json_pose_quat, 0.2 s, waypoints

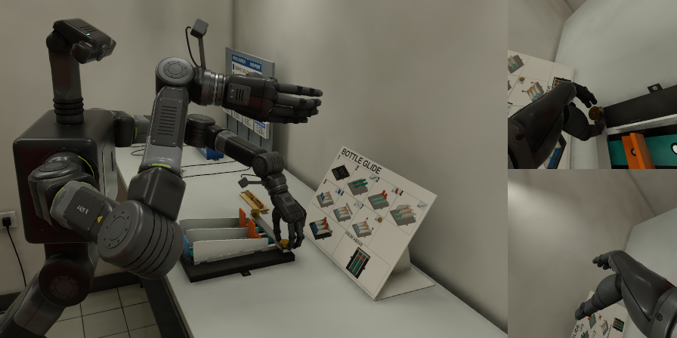R 471 -245 546, 83 54 -11, 54 -84 -8, 96, tips 15 -12 123, 21 106 124, 4 106 125, -13 107 122, -28 104 102. L 531 42 58, 0 0 -100, -49 87 0, 41, tips 15 -19 124, 23 -74 126, 6 -75 125, -10 -41 65, -21 -40 58. Base. Camera 275 -1138 721, 13 93 -35, 99 -13 2
{"right": {"position": [0.471, -0.245, 0.546], "rotation": [0.217, -0.722, -0.182, -0.631], "gripper": 0.096, "thumb": [0.015, -0.012, 0.123], "index": [0.021, 0.106, 0.124], "middle": [0.004, 0.106, 0.125], "ring": [-0.013, 0.107, 0.122], "little": [-0.028, 0.104, 0.102]}, "left": {"position": [0.531, 0.042, 0.058], "rotation": [0.002, 0.254, -0.967, -0.001], "gripper": 0.041, "thumb": [0.015, -0.019, 0.124], "index": [0.023, -0.074, 0.126], "middle": [0.006, -0.075, 0.125], "ring": [-0.010, -0.041, 0.065], "little": [-0.021, -0.040, 0.058]}, "base": [0.000, 0.000, 0.000]}

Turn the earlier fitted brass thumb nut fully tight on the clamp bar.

{"right": {"position": [0.471, -0.246, 0.546], "rotation": [0.216, -0.721, -0.183, -0.632]}, "left": {"position": [0.531, 0.043, 0.058], "rotation": [0.003, 0.253, -0.967, -0.001], "gripper": 0.037, "thumb": [0.015, -0.024, 0.124], "index": [0.023, -0.071, 0.125], "middle": [0.006, -0.073, 0.125], "little": [-0.021, -0.039, 0.059]}}
